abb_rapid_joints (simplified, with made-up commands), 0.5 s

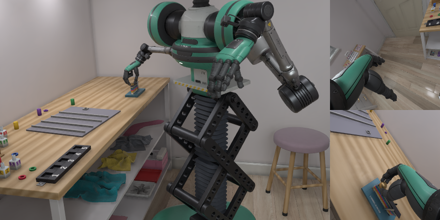R joints -51 26 87 63 91 -73 -73, -91 -731 83, 0 -1 -100, 92 -40 0, 18, tips 13 32 124, 24 63 125, 6 65 125, -10 41 57, -22 41 52. L joints -4 44 50 138 65 -109 9, 322 404 333, 0 0 -100, -100 0 0, 96, tips 15 12 123, 21 -106 124, 4 -106 125, -13 -107 122, -28 -104 102. Torso joints 297. Base. Camera 1012 1027 576, -58 -75 -31, -79 62 -4
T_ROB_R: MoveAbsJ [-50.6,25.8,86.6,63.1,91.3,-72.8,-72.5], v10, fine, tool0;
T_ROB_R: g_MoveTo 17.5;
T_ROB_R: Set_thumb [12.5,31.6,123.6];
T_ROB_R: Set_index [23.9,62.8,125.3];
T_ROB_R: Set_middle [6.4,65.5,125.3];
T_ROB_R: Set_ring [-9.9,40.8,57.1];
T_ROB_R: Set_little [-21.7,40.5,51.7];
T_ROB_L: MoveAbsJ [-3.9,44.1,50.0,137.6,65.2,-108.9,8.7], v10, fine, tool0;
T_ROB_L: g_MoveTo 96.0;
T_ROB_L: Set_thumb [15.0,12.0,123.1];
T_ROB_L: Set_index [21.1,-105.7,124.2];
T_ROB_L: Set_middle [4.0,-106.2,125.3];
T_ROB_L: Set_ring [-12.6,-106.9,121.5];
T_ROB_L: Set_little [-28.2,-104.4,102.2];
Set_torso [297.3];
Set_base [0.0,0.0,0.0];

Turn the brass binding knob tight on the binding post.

T_ROB_R: MoveAbsJ [-50.4,19.2,85.8,73.8,84.6,-63.1,-53.1], v100, fine, tool0;
T_ROB_R: g_MoveTo 25.6;
T_ROB_R: Set_thumb [13.1,26.9,123.7];
T_ROB_R: Set_index [24.2,67.2,125.4];
T_ROB_R: Set_middle [6.4,69.6,125.2];
T_ROB_R: Set_ring [-9.9,40.8,58.1];
T_ROB_R: Set_little [-21.7,40.5,52.7];
T_ROB_L: MoveAbsJ [-3.9,44.1,50.0,137.7,65.2,-108.9,8.8], v10, fine, tool0;
Set_base [0.1,0.0,0.0];
